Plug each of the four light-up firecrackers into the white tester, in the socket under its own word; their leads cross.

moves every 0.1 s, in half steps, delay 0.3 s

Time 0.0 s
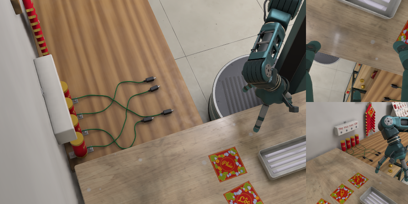C562 R592833422500600500401500487148t500416653i573542653m427542653e602773480

hold
B504500504
B514500516
B528501532
R494502497 B542502547
B552503557
R493504496 B559503564
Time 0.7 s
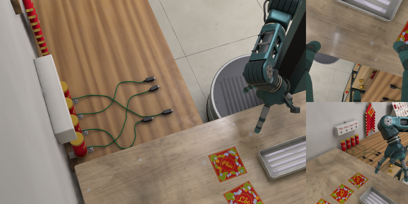C562 R592833419499600500402499482148t500416653i573542653m427542653e599773477

B562504568
B562504569
B558504565
B551503555
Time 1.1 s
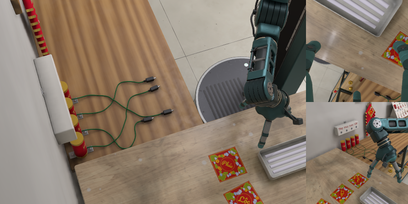C562 R590833405500600500406500465148t500416653i573542653m427542653e587773464

B541502544
R501498501 B528501530
R501498504 B514501515
R503496506
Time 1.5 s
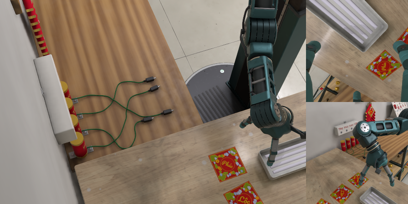C562 R591833393500600500414500449148t500416653i573542653m427542653e578773450

hold
hold
hold
hold
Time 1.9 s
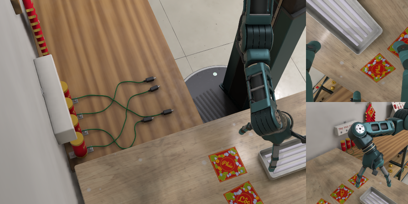C562 R591833391500600500415500447148t500416653i573542653m427542653e577773448

R457514480495488489500t500501500i499500500m501500500 B500500500
R418524465489478480500t500507500i494497500m506497500
R396520468484468474500t500512500i490494500m510494500
R393510485480460472500t500511500i490494500m510494500
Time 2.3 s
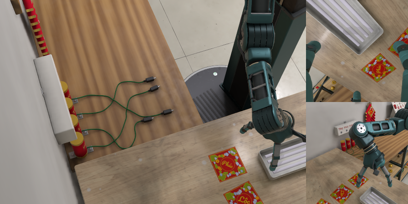C562 R589834390503600499417502444148t500416653i573542653m427542653e575772446

R391504501474454475500t500508500i491495500m509495500
R392502513470452479500t500506500i491495500m509495500
R399502529468450483500t500505500i491495500m509495500
R404504541469448488500t500505500i491495500m509495500
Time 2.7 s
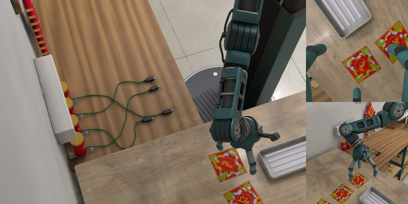C562 R567837385524596488436506423125t500429653i561535653m439535653e559760439

R406506552472446491500t500507500i491495500m509495500
R409502561475444494500t500508500i490494500m510494500
R411498569479442492500t500508500i490494500m510494500
R414496575483440494500t500508500i490494500m510494500
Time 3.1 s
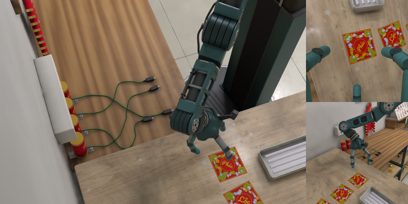C562 R546838393540589479469492405104t500436653i550529653m450529653e544757442

R415490576486440494500t500508500i490494500m510494500
R420490581487440495500t500508500i489494500m511494500
R418486582489438494500t500509500i489494500m511494500
R419486587492438494500t500512500i489494500m511493500
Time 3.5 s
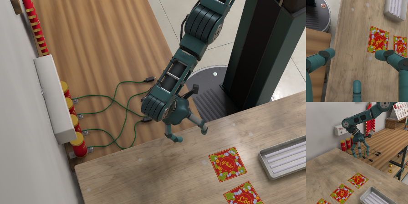C562 R527837409553584487510479403079t500446653i539522653m461522653e534756447

R418482585495438494500t500512500i489493500m511493500
R422486584497440494500t500513499i495497499m505497499
R446488556500458497500t500513499i494497499m505497499
R477494522500482500500t500513500
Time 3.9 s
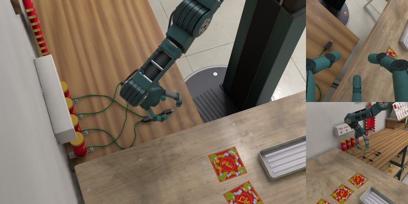C562 R510833428558581507549471418050t500460653i526515653m474515653e527757454

Rt500505498i491495497m509495497
Rt500501500i500500501m500500501
Rt500503501i501500501m500500501
Rt500513496i488493494m512493494
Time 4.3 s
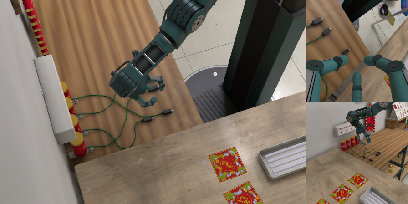C562 R502832436557580517563470429031t500474652i520511652m480511652e525757456

R500502500t500501500i501500500m499500500
R500512500t500499501e500510500
R501526499e500528500
R501542499t500499501e497534497
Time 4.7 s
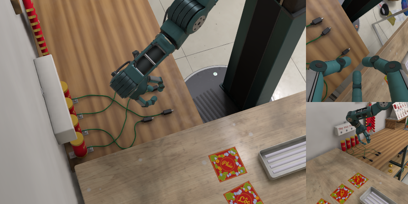C562 R503832436557580517563470428016t500481650i513507649m487507649e525757456

R499552499e490520490
R499552499e489518488
R499546499e496532496
R500544500e500542500
